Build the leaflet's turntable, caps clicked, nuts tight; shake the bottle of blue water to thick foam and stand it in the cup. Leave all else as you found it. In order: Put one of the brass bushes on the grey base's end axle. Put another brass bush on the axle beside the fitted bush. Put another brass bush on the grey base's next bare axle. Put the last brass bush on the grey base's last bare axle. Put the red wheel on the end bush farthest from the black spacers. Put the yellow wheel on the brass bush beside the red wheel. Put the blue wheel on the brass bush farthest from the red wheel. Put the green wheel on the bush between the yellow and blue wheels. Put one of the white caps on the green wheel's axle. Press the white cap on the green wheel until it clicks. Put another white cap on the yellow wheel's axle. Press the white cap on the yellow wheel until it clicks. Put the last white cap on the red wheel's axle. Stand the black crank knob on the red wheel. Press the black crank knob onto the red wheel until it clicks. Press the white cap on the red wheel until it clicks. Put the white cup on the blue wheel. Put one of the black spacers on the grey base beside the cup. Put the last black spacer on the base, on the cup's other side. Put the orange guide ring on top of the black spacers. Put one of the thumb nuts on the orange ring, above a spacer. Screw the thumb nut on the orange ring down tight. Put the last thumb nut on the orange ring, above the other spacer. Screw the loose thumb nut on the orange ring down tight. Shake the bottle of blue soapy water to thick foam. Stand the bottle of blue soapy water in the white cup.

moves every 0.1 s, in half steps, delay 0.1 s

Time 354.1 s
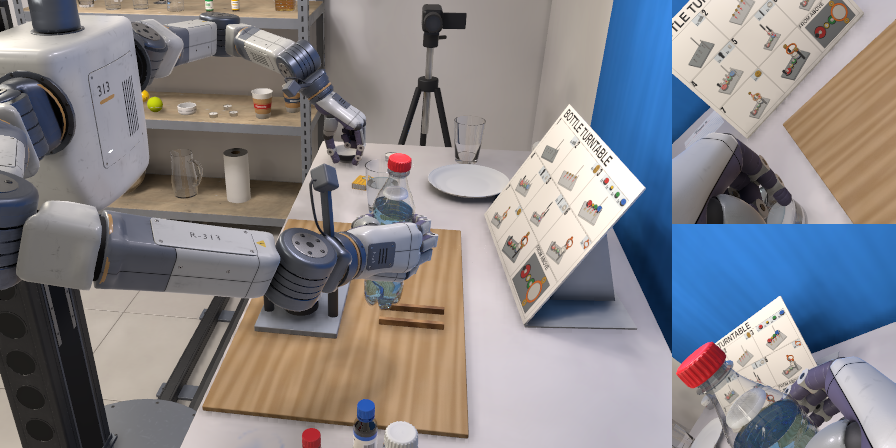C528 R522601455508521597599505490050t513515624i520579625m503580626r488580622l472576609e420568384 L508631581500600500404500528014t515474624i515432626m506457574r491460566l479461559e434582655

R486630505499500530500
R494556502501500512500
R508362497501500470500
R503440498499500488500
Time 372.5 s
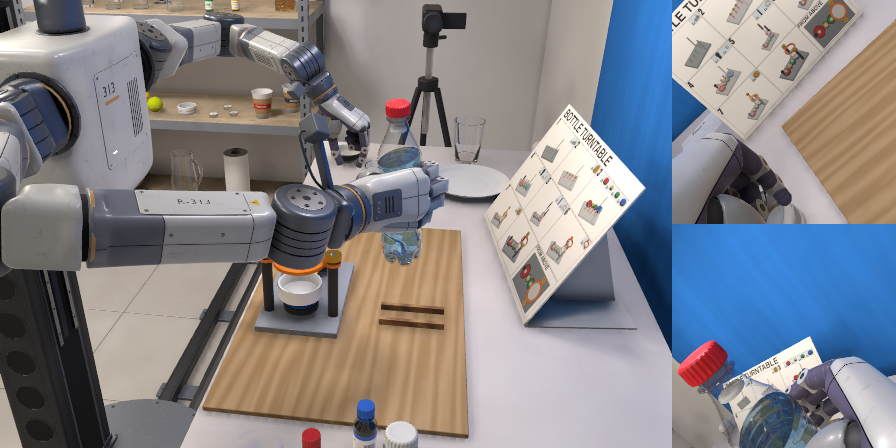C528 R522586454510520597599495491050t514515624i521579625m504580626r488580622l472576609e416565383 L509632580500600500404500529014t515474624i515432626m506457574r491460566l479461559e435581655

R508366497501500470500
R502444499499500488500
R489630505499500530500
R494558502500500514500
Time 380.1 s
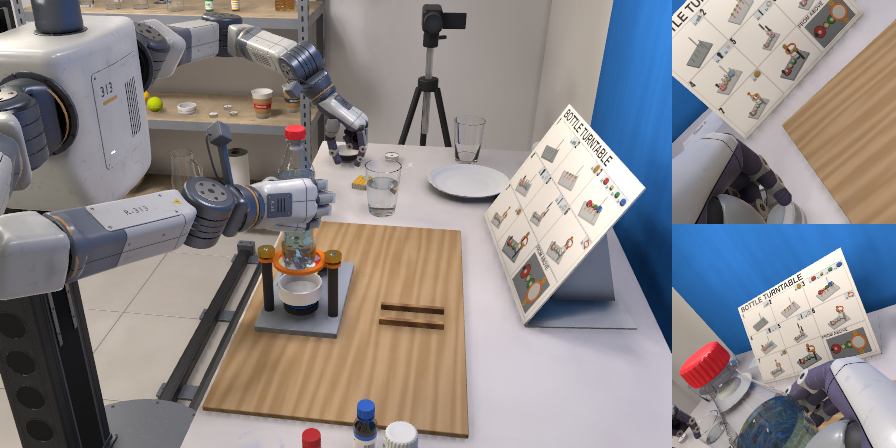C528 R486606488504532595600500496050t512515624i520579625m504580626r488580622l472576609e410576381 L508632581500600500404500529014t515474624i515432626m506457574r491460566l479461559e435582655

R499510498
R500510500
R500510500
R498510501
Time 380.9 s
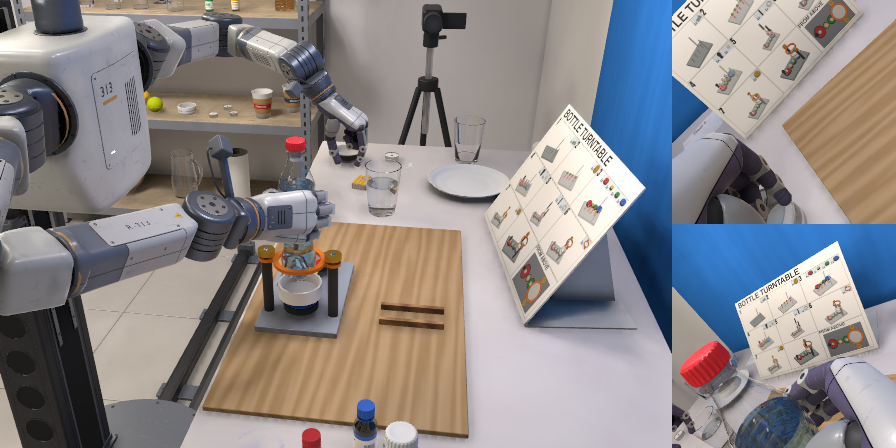C528 R486610488504532595600500496050t513515624i520579625m504580626r488580622l472576609e410580381 L508632581500600500404500529014t515474624i515432626m506457574r491460566l479461559e435582655

R500510500
R500510500
R498510501
R498512501
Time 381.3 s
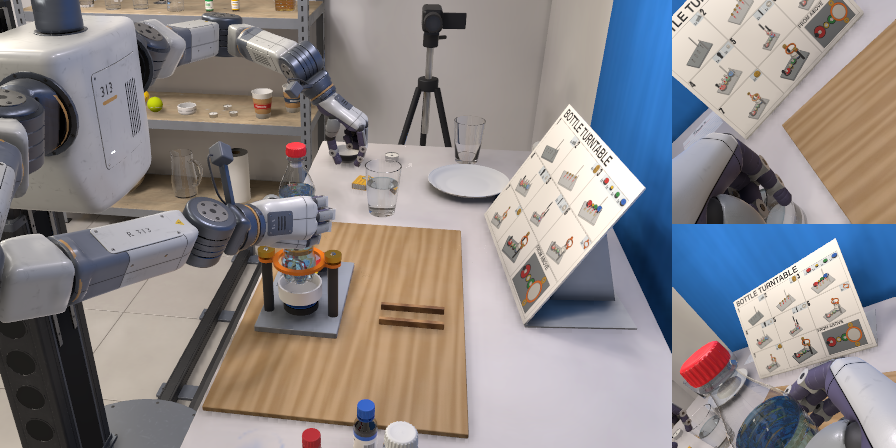C528 R486613488504532595600500496050t513515624i520579625m504580626r488580622l472576609e410582381 L508632581500600500404500529014t515474624i515432626m506457574r491460566l479461559e435582655

R500510500
R499510498
R497510500
R498510501
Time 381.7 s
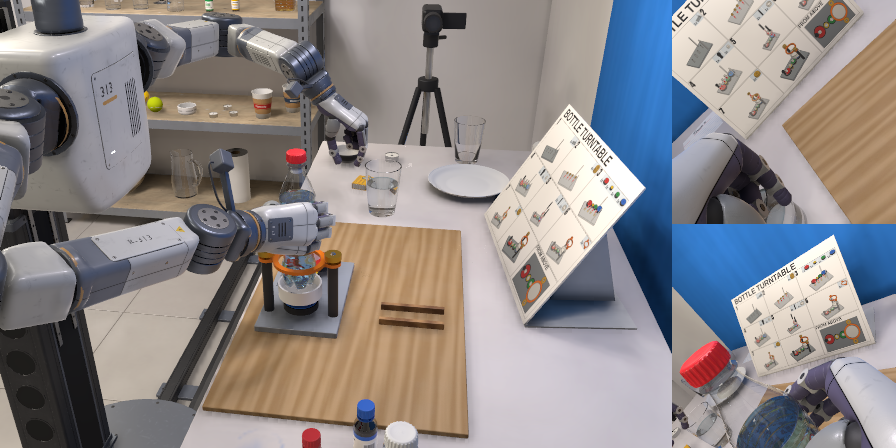C528 R486615488504532595600500496050t513515624i520579625m504580626r488580622l472576609e409584381 L508632581500600500404500529014t515474624i515432626m506457574r491460566l479461559e435582655

R500510500
R500510500
R500512500
R500510500
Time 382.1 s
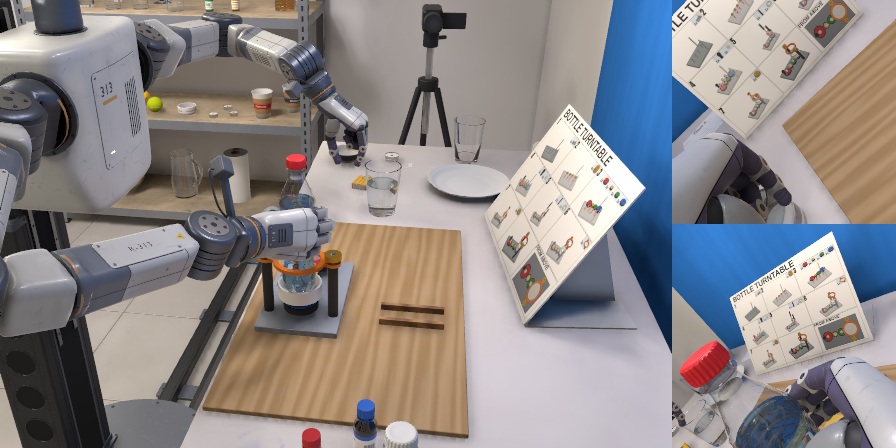C528 R486618488504532595600500496050t513515624i520579625m504580626r488580622l472576609e409587381 L508632581500600500404500529014t515474624i515432626m506457574r491460566l479461559e435582655

R500510500
hold
R500498500
R499498498
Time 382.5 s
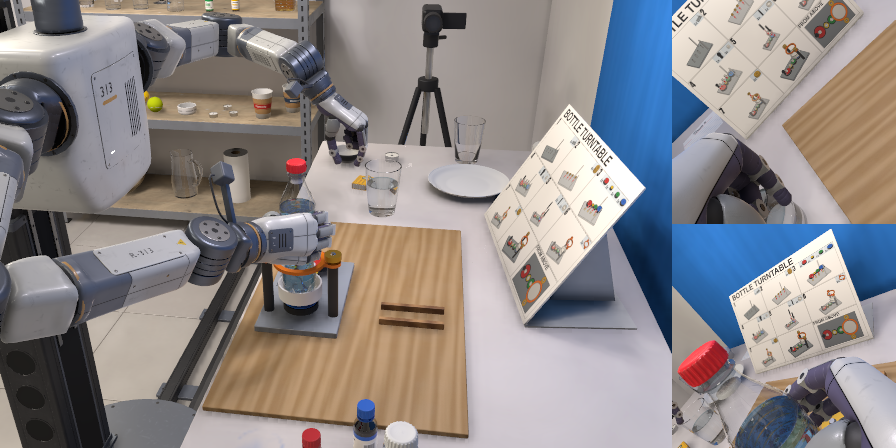C528 R486619488504532595600500496050t514515624i521579625m504580626r488580622l472576609e409588382 L508631581500600500404500529014t515474624i515432626m506457574r491460566l479461559e435582655

hold
hold
hold
hold
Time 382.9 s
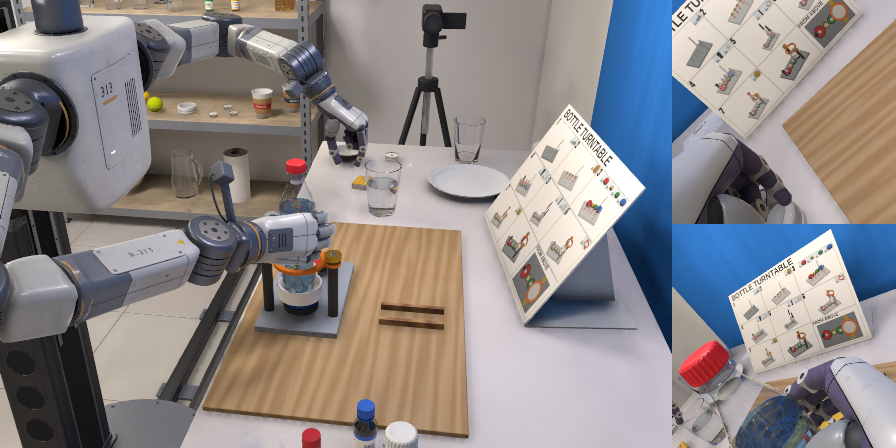C528 R486619488504532595600500496050t513515624i521579625m504580626r488580622l472576609e409588382 L508632581500600500404500529014t515474624i515432626m506457574r491460566l479461559e435582655

Rt503530493
Rt501515498i500492499m500495499r500498500
Rt500499500i500501500m500501500r500501500
Rt500498500i500502500m500502500r500503500l500503500
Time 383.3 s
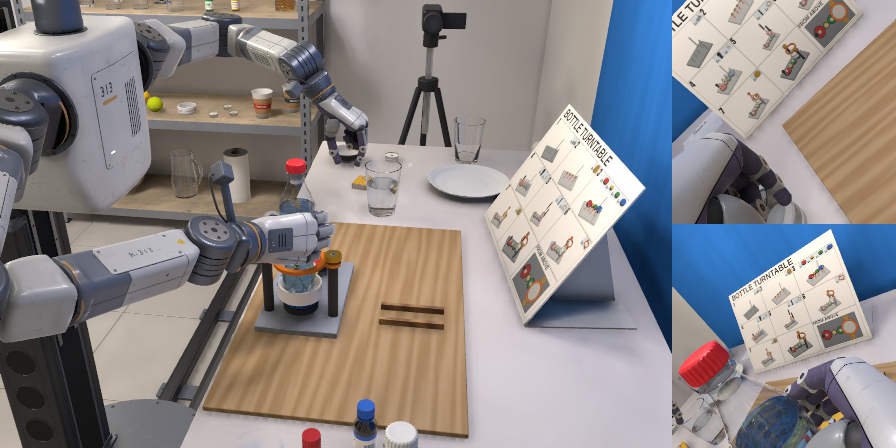C528 R486619488504532595600500496050t513515624i521579625m504580626r488580622l472576609e409588382 L508632581500600500404500529014t515474624i515432626m506457574r491460566l479461559e435582655

Rt500497500i500504500m500504500r500504500l500505500
Rt501489500i500511500m500511500r500512500l500513500
Rt502480499i500518500m500521499r500516500l500517498
R500502500t502484500i500514500m500514500r500512500
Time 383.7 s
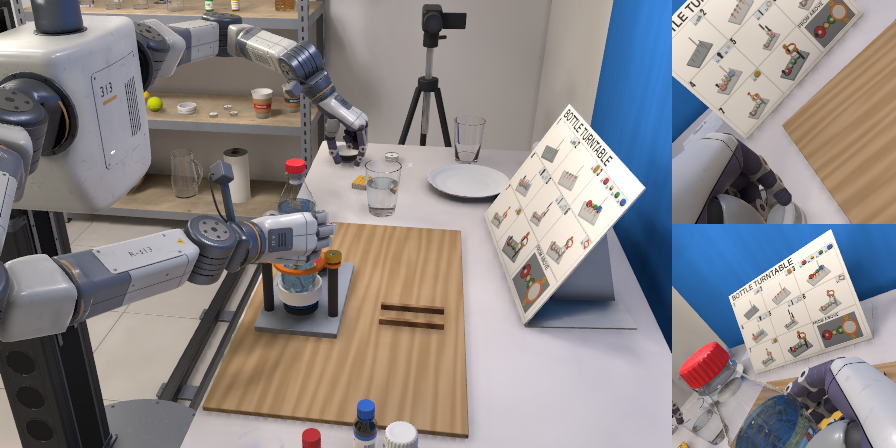C528 R486619488504532595600500496061t513509624i521585625m504586626r488586622l472583610e409588382 L508631581500600500404500529014t515474624i515432626m506457574r491460566l479461559e435582655

Rt501493500i500506500m500505499l500508497
Rt501501501l500505498
Ri500499500
R499498491m500499500
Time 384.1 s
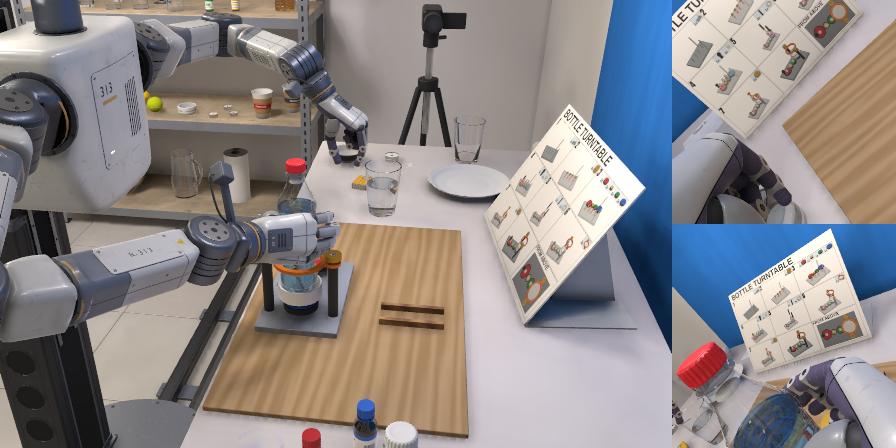C528 R486619488504532595600500496089t515495624i521598626m504598625r488598622l472597606e409588382 L508631581500600500404500529014t515474624i515432626m506457574r491460566l479461559e435582655

R498494477t500501500
R497486458
R497480443
R498472435
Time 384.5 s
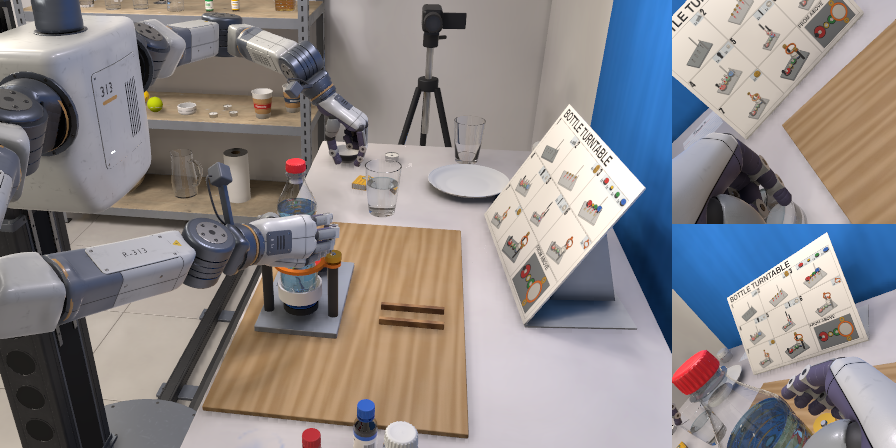C528 R486618484504532595600501496086t515496625i521597625m504598625r488598622l472598606e406585380 L508632581500600500404500529014t515474624i515432626m506457574r491460566l479461559e435582655

R497464433
R498460438
R499458447
R500462458
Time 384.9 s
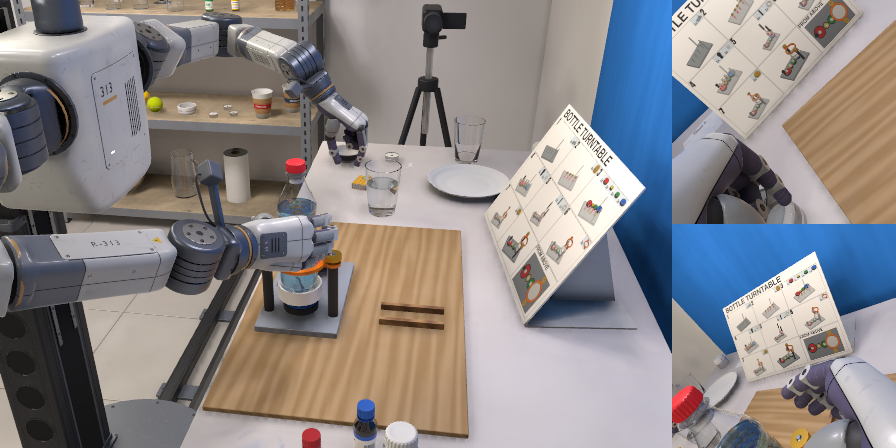C528 R485611471504532595600500495086t515496625i521597625m504598625r488598622l472598606e396575379 L508632581500600500404500529014t515474624i515432626m506457574r491460566l479461559e435582655

R500466466
R500476476
hold
hold
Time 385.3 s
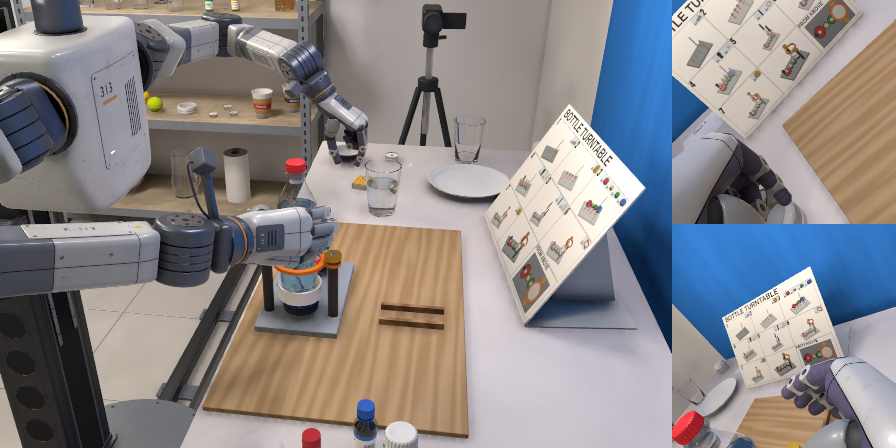C528 R485605463504532595600500495086t515496625i521597625m504598625r488598622l472598606e390573378 L508631581500600500404500529014t515474624i515432626m506457574r491460566l479461559e435582655

hold
hold
hold
hold
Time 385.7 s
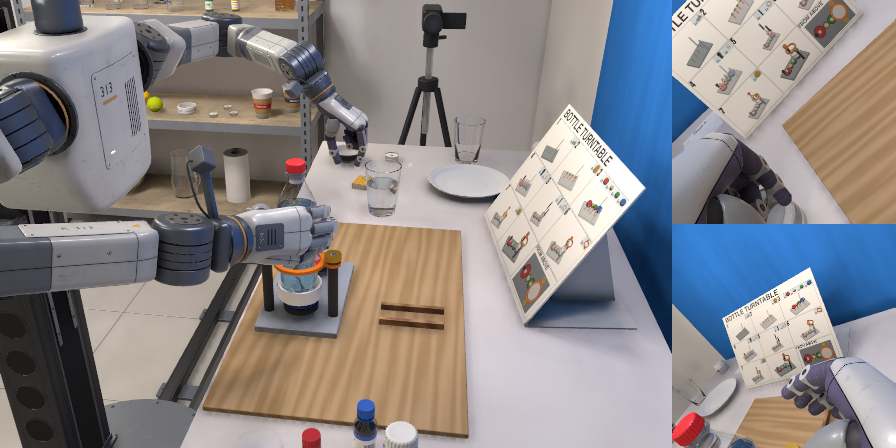C528 R485604463504532595600500496086t515496625i521597625m504598625r488598622l472598606e390573378 L508632581500600500404500528014t515474624i515432626m506457574r491460566l479461559e435582655

hold
hold
hold
hold
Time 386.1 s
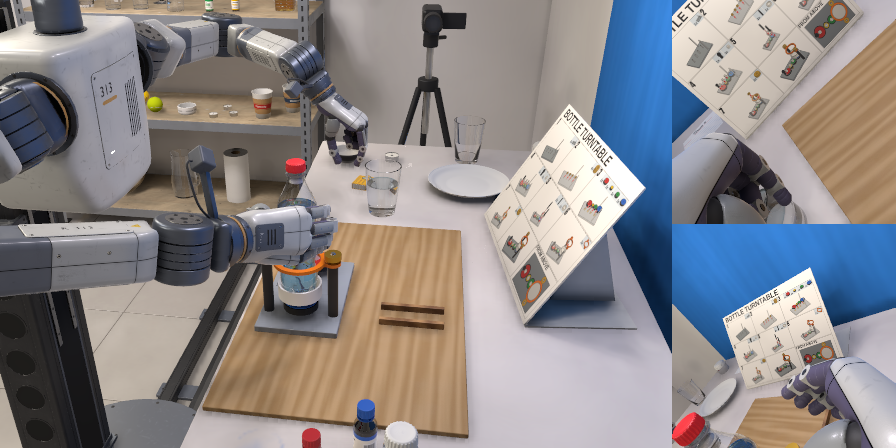C528 R485604463504532595600500496086t515496625i521597625m504598625r488598622l472598606e390573378 L508631581500600500404500529014t515474624i515432626m506457574r491460566l479461559e435582655

hold
hold
hold
hold
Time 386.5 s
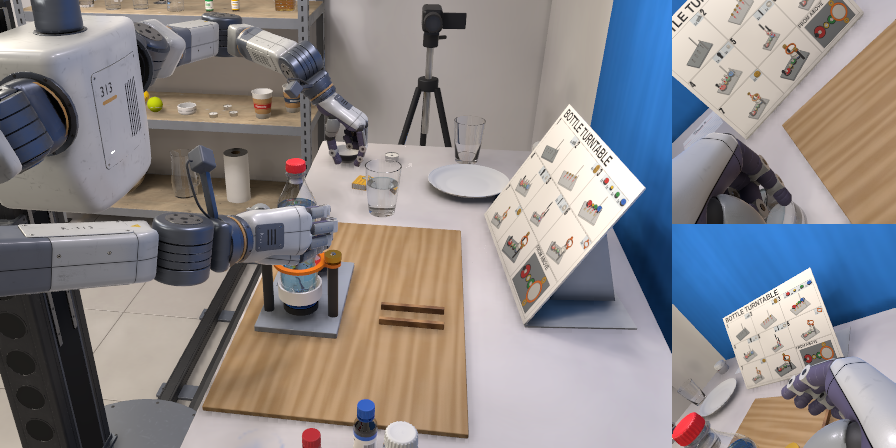C528 R485604463504532595600500496086t515496625i521597625m504598625r488598622l472598606e390573378 L508631581500600500404500529014t515474624i515432626m506457574r491460566l479461559e435582655

hold
hold
hold
hold
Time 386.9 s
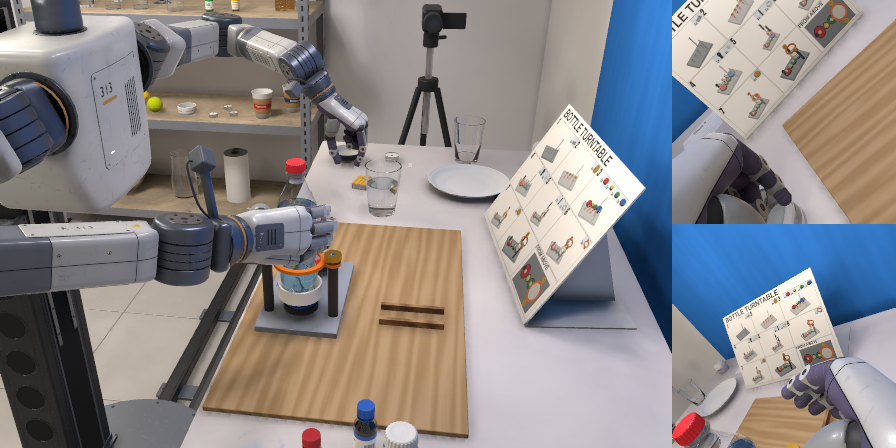C528 R485604463504532595600500496086t515496625i521597625m504598625r488598622l472598606e390573378 L508631581500600500404500529014t515474624i515432626m506457574r491460566l479461559e435582655

done
